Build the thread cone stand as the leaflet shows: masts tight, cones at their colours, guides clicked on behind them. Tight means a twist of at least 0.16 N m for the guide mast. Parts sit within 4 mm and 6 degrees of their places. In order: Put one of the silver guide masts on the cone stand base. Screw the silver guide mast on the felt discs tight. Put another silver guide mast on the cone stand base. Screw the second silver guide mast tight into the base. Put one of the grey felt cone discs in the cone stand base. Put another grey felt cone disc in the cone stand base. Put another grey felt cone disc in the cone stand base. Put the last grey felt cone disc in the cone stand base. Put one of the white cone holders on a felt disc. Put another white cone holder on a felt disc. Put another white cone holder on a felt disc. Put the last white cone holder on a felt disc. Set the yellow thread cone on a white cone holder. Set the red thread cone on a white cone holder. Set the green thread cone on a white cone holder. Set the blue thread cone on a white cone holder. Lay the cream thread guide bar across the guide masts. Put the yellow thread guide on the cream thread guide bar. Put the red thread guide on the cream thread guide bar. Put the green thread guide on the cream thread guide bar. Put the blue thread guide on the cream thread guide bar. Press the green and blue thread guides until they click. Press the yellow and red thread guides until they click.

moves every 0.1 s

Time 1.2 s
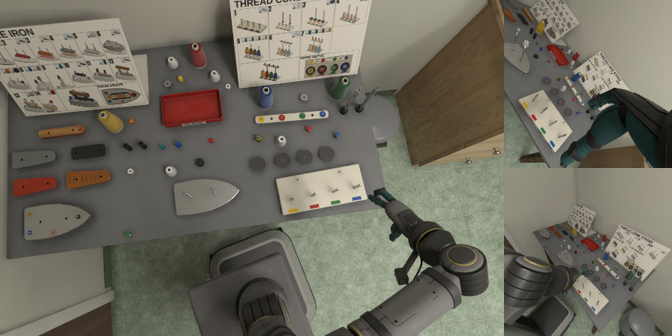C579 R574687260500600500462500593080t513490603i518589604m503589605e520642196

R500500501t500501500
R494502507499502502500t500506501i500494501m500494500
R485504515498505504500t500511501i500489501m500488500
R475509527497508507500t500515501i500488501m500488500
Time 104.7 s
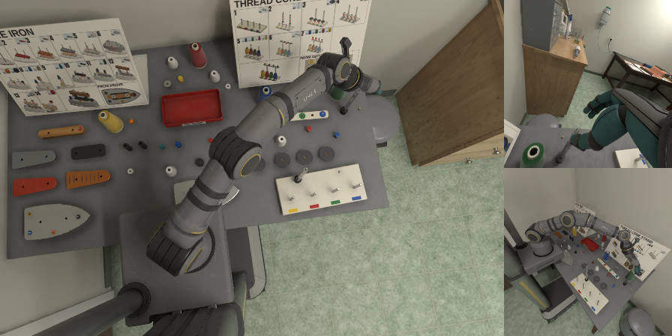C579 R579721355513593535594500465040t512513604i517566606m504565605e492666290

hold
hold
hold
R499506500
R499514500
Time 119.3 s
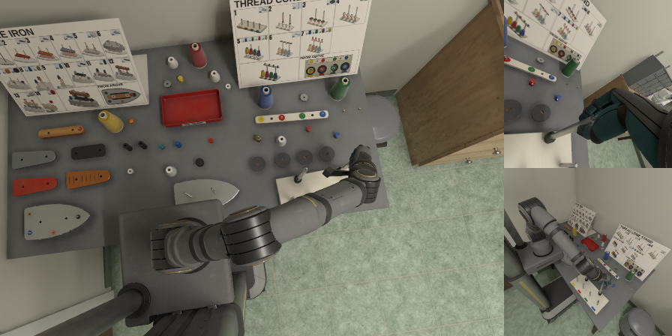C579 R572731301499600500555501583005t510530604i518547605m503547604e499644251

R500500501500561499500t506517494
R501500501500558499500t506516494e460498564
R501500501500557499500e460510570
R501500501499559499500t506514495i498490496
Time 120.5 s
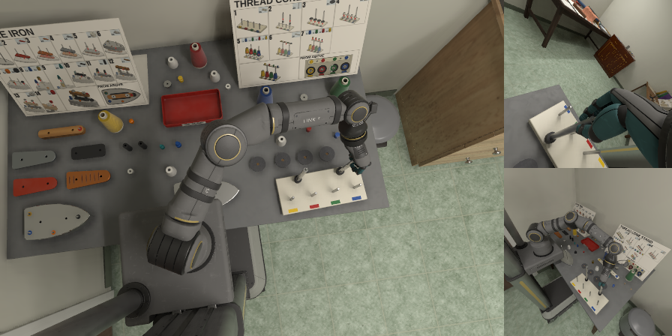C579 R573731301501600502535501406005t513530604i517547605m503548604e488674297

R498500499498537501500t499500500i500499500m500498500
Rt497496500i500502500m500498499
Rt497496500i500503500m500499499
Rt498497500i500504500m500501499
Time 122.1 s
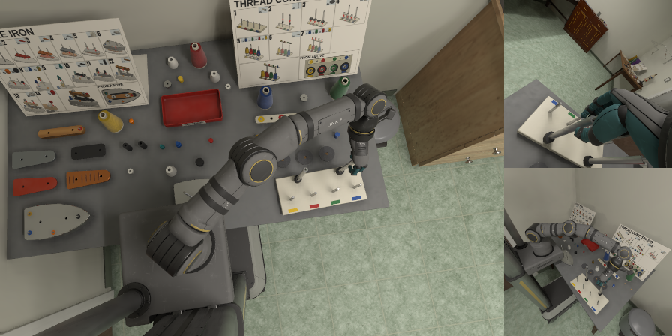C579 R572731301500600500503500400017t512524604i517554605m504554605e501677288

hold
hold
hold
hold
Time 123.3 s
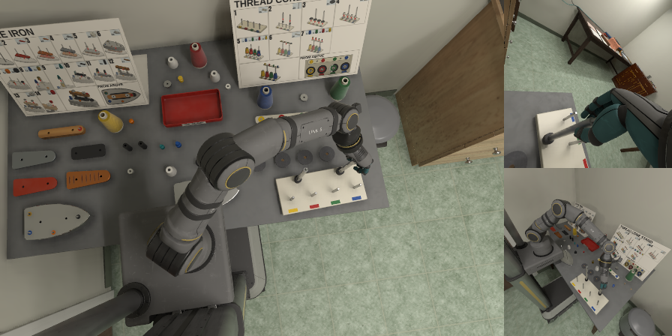C579 R573731301500600500580500439017t512524604i517554605m504554605e487651281

R496500501500423500500
R496500501501427500500
R498499501501433499500
R500498500501439499500
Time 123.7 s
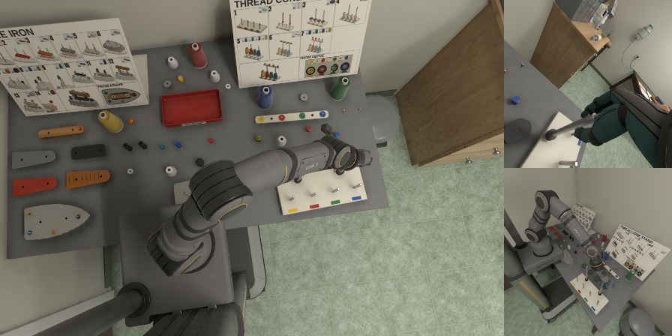C579 R571732301498600499599502516017t512524604i517554605m504554605e489641265

R501497500501442498500e535505426
R501496500501442499500
R501495500502440499500
R502493500503435499500
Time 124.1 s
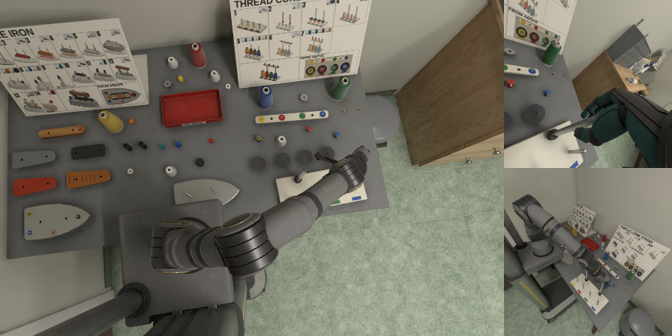C579 R571732301499600497569503572017t512524604i517554605m504554605e501644243

R503493499504430500500
R503494498504426500500
R503496498503425501500
R502499497502428501500
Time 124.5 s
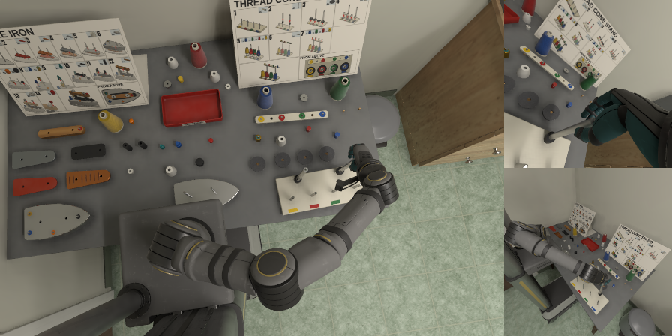C579 R571730301501600499498501600017t512524604i517554605m504554605e514663230

R501501498501433501500
R499502498501444501500t500504500i500497500m500496500
R498502499500463501500t500505500i500496500m500495500
Rm500495500
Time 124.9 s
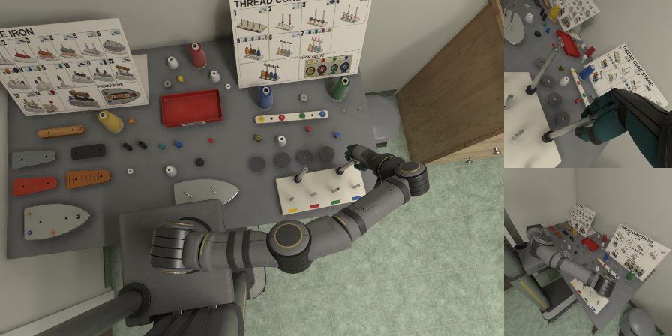C579 R572730301501600501438500578012t512527604i517552605m504551605e522679245

Rt500504500i500496500m500496500
R499500500500499500500t501504499i500498500m500499500
R499500500500501500500t502511496i500494497m500498498
R499500500500509500500t502517493i500491496m500496497
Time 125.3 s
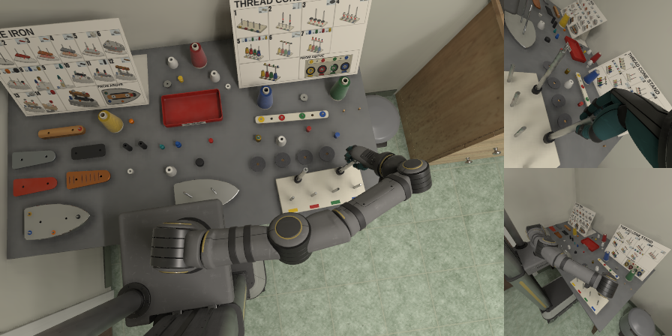C579 R572731301500600500434500575007t513529604i517549605m504549605e522681248

R499499501500526500500i500491496m500495497
R499498501500543500500t501511496i499493498m500496499
R498498502500559500500t501510497i499494498
R498499502500569500500
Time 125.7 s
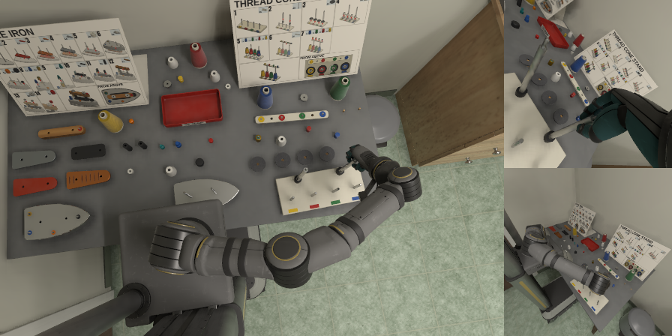C579 R572731301501600499466501594005t512530604i518549605m503548605e519671235

R498499502501575500500t502512496
R498500501501577500500t502514495i499492497m500496498
R499501501501573500500t503516494
R499501500501567500500t503517494i499492497m501495498
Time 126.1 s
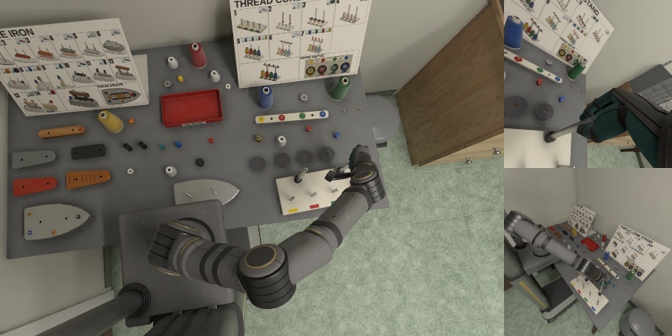C579 R571731301499600499546502589005t511530604i517548604m503548605e506651234

R500500500501562499500t504516494i500492497e457462567
R501500500500558499500e459476570
R501499500500556499500e464488568
R501499500500557499500t505514494m500492496
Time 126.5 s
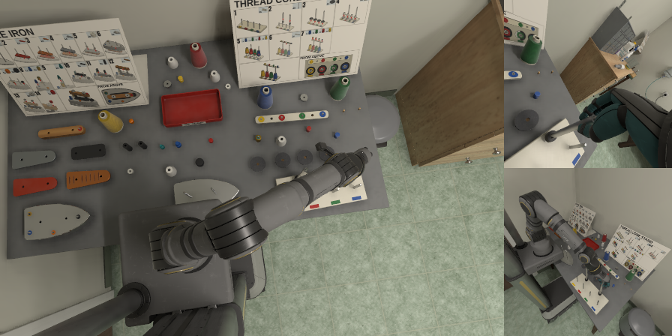C579 R571731301498600500591501542004t511532603i518548604m504550605e493641255

R502499500499563499500
R502499500498570498500e483519561
R502498500497576498500
R502498499497578498500
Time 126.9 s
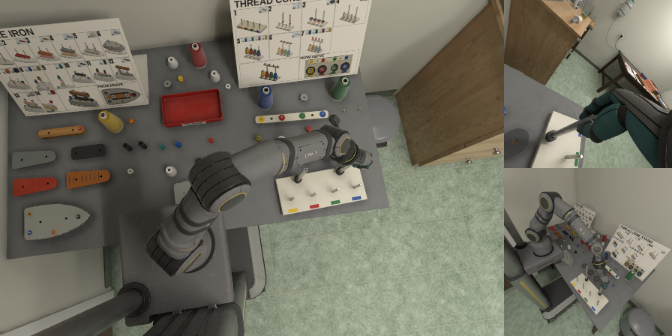C579 R572731301498600502595502470004t513531603i519548604m504548604e487645273

R501498499497579499500t503515494i498490496m500495498
R500499499498576499500
R499499500498570500500
R499500500499563500500t504517494i500492497
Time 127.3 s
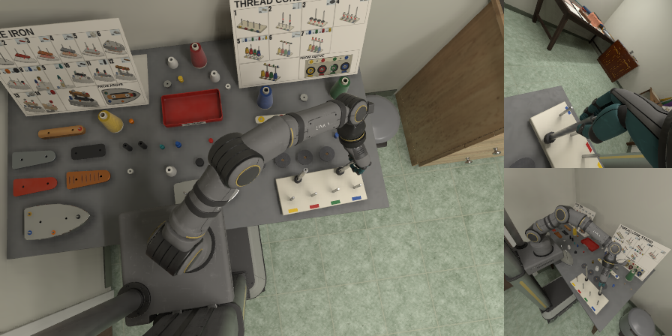C579 R573731301500600501541501409005t512530604i517547604m503547604e494661285

R498500500499550501500t502510497i500496498m500498499
R498500499499532501500t500501500i500499500m500499500
R498499499499515501500t500499500i499501500m500501500
Rt501499500i500502500m500502500
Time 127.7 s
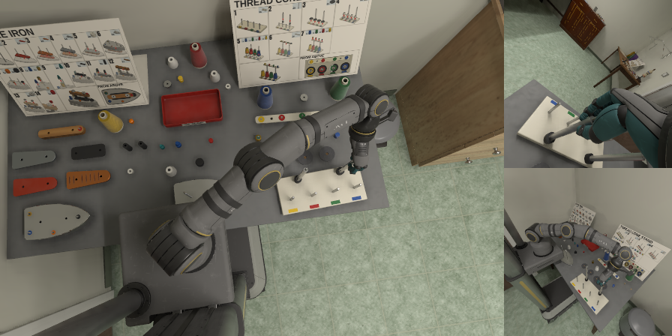C579 R573731301501600501498501400007t511528604i518548604m503548605e504677285

Rt501499500i500503500m500503500
Rt501499499i500503500m500503500
Rt501499499
Ri500501500
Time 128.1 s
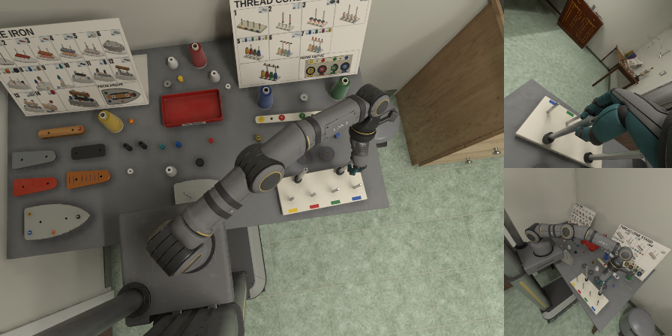C579 R572731301500600500497500400013t512526604i517551604m503551604e505677285

R499500501500498500500
R500500501500484500500
R500499501500467500500m500502500
R499499501500452500500t500499501i500501501
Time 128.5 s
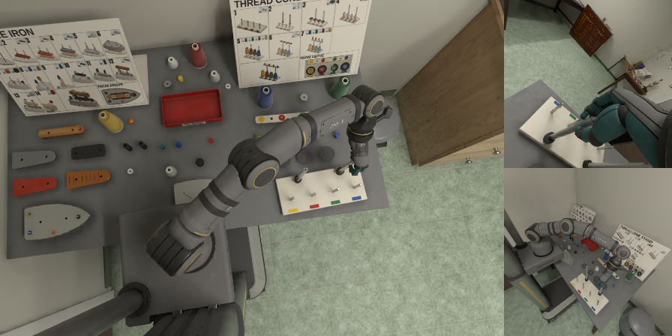C579 R573731301500600500510500401013t512526603i517551604m503551604e501672286

R498499500500439500500i500502501m500502501e459435491
R498499500500430500500i500502501m500502501
R497499501500424500500i500502500
R496500502500422500500
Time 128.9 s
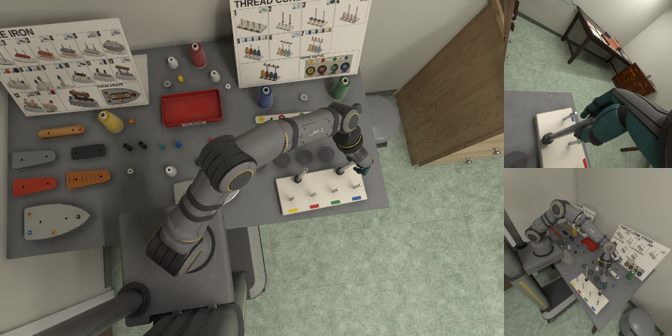C579 R573731301499600500579501439017t512524604i517554605m503554605e489652281

R496500502500421500500
R496501502501422500500
R497500501501429499500
R499498501501436499500
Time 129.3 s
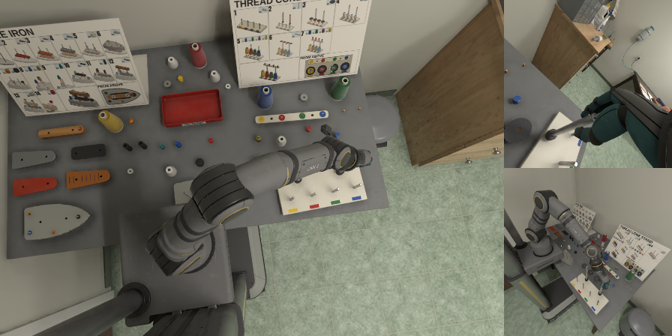C579 R571732301498600499598502518017t512524604i517554605m503554605e488641266

R500497500501442498500e531501430
R501497500501443499500
R502496500502443499500
R502494501503439499500e542539427
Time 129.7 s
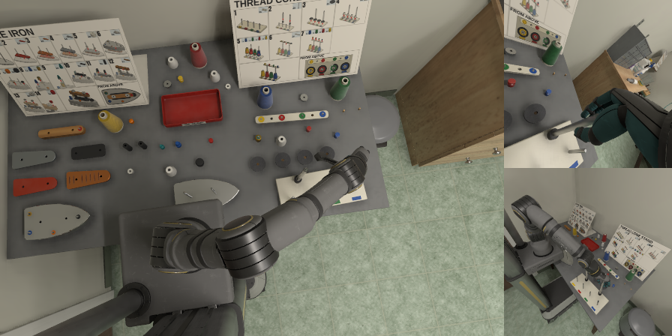C579 R571733301499600497569503572017t512524604i517554605m503555605e499644245

R503492501504433500500m501500500
R503493500504427500500
R503495498503423500500
R502498497502425500500
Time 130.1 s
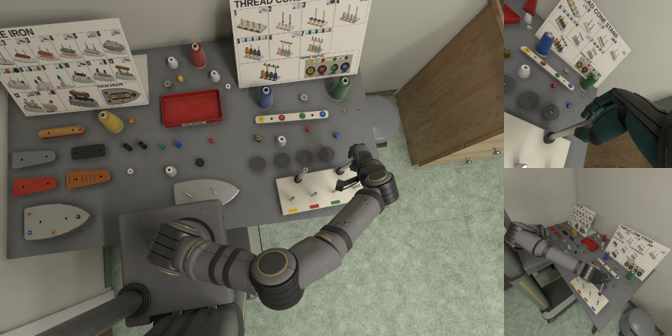C579 R571730301501600499496501600017t512524604i517554605m504555605e513661230

R501500497502429501500
R500501498501437501500t500502500i500498500m500497500
R499501498500455502500t500505500i500495500m500495500
Rm500495500
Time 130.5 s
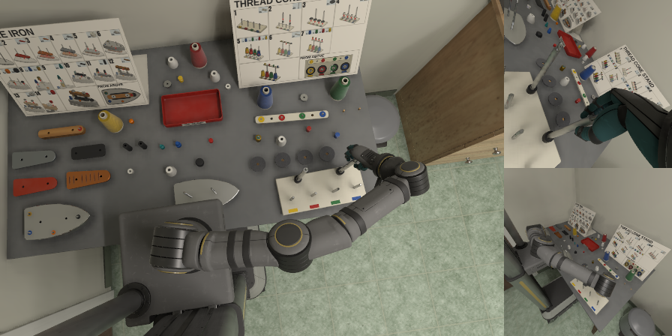C579 R572731301501600501437500578012t512527604i518552605m504551606e521678244

Rt500505500i500495500m500496500
Rt501504499i500498499m500499499
Rt501510496i500494497m500497498
R499500500500503500500t502516493i500491496m500495497
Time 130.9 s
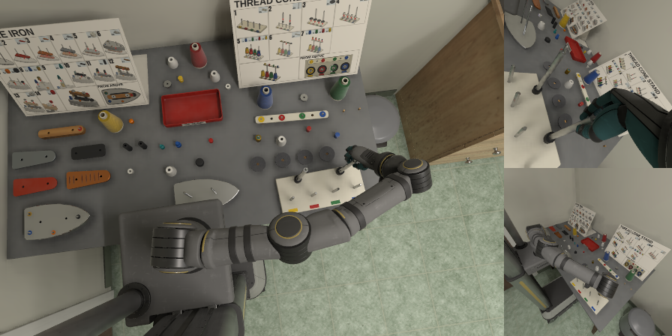C579 R572731301500600500434500575006t512530604i518549604m504549605e522681248

R499499501500518500500t502513495i500493497m500496498
R499499501500536500500t501510497i499495499
R499498502500554500500
R498499502500566500500i499494498
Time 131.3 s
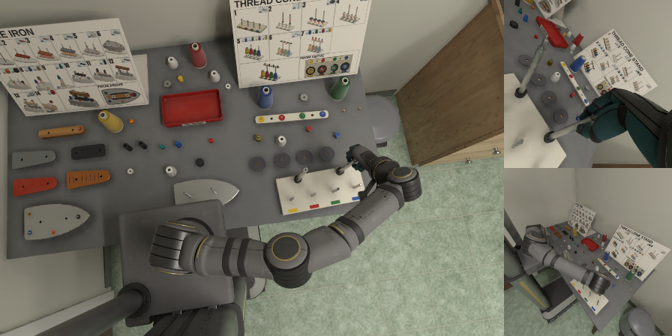C579 R572731301500600499467501594006t512530604i518548605m504549604e520673238

R498499502501573500500e464440466
R498500502501577500500t502513495i500493497
R499501501501575500500t503515494i499493497m500496498
R499501501501569499500t503517493i499492497m500495498
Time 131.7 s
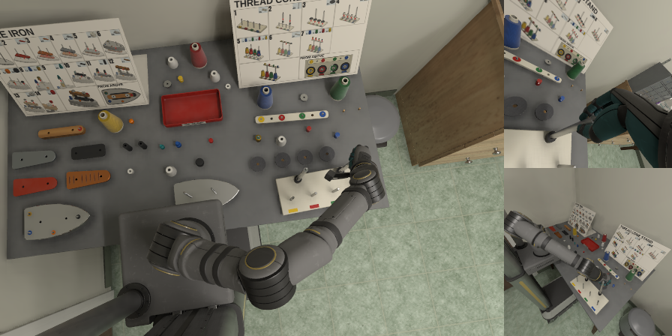C579 R571731301499600499547502588005t511531604i518547604m503549604e508653232

R500501500500564499500
R500500500500560499500e458468571
R501499500500558499500t504515495m501493498e461482570
R501499500500557499500
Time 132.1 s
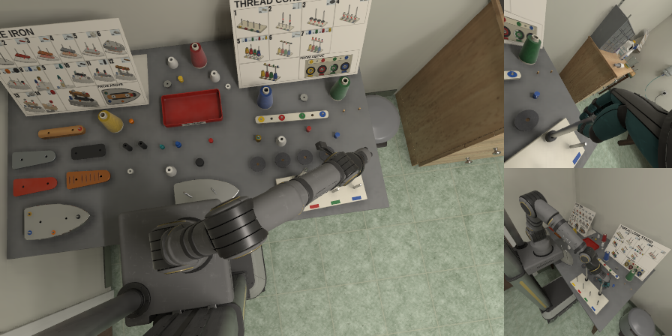C579 R571731301498600500592502540004t512532603i518548605m503550605e494641252

R502499500500562499500
R502499500499569498500e480515562
R502499500498575498500t503513495m500493497
R502499499497578498500
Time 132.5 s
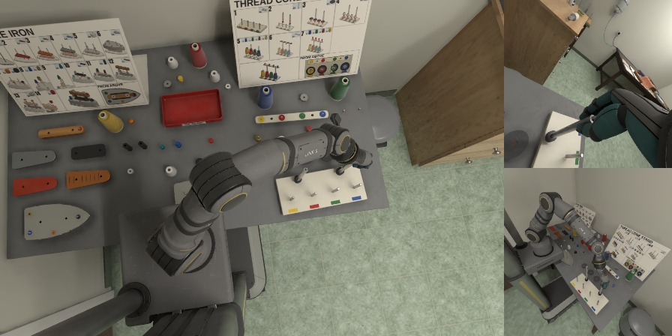C579 R572731301498600502594502467004t513531604i518548605m504548605e487644271

R501499499497579499500t501512495m500495497
R500499499497578499500i499493497m500497498
R499499499498572500500m500498499
R498500500498565500500
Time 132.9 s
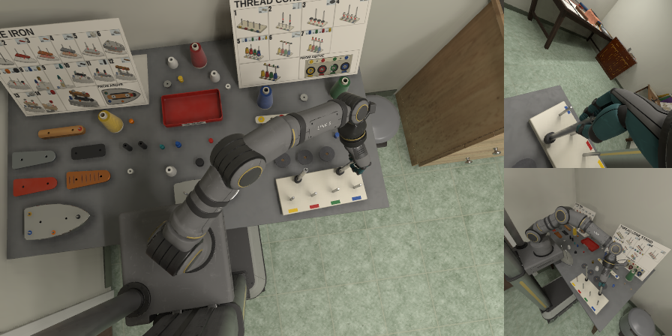C579 R573731301501600502538501407005t512529604i517547604m503548604e494659284

R498500500499555501500t501511496i500496498
R498500500499537501500t501503499i500499499m500499499
Rt501499500i500501500m500500499
R497499499499507501500t501498500i500501500m500501499
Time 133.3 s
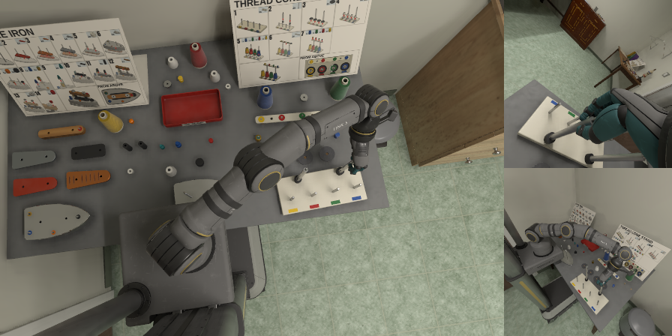C579 R573731301501600501498501400008t511527604i518548604m503548604e504676285

Rt501498500i500502500m500502500
R498500501t501498500i500503500m500503500
hold
Rm500502500
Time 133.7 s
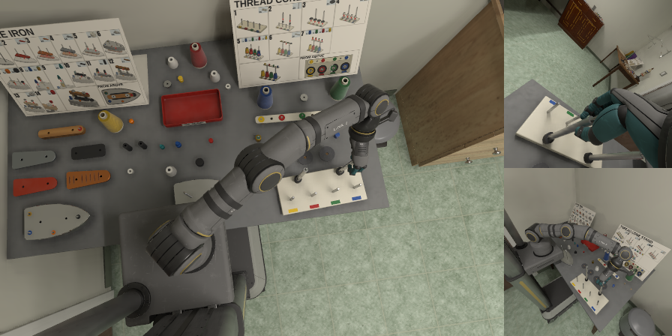C579 R572731301500600500497500400013t512525604i518551604m503551604e504677285

Ri500502501m500502501
R500500500500489500500t500499500i500502501m500503501
R500500500500472500500i500502501
R499499501500456500500i500502500e466444501
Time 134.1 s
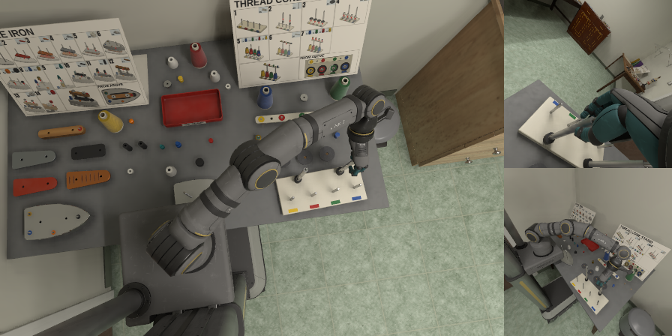C579 R573731301500600500513500401016t512525604i518553605m503554605e502673285

R498498501500442500500
R498499501500432500500i500501500
R497499501500426500500
R497500502500422500500
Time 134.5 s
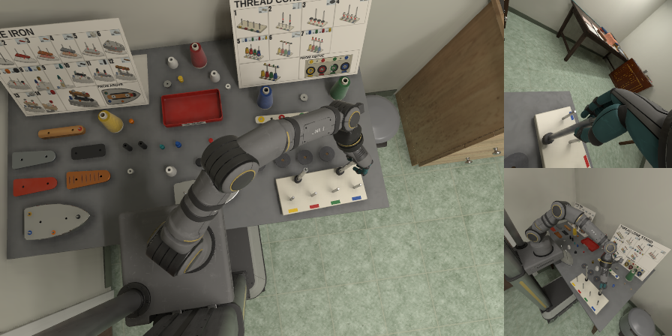C579 R573731301499600500576501435017t512524604i518554605m503554605e490653282

R496500502500421500500
R496501502500421500500
R497500501501427499500
R498499501501434499500
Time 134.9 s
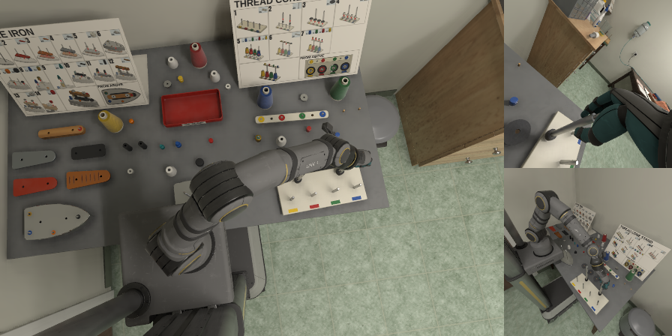C579 R571732301498600499599502513017t512524604i518554605m503554605e488642267

R500497500501441498500
R501496500501443498500e535509427
R502495501502443499500e538522425
R502494501502440500500e541536426
